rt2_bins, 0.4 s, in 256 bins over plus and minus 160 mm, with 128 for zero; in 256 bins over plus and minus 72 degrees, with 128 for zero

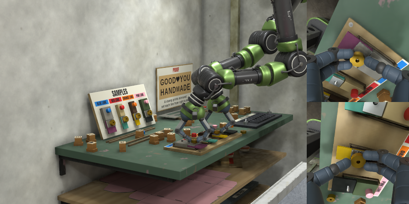R 277 265 36, 5 2 -100, 93 35 6, 20, tips 0 -20 129, 12 17 130, -12 17 130. L 278 446 34, -5 -3 -100, 87 49 -6, 18, tips 0 19 128, 12 -16 129, -12 -16 130. Base. Camera -493 1823 435, 56 -81 -16, -82 -57 -1

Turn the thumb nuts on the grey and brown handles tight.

0 128 128 126 129 128 64 250 128 134 125 128 123 126 128 123 126 128 128 127 128 128 43 251 128 127 128 128 129 128 128 129 128 128 128 128
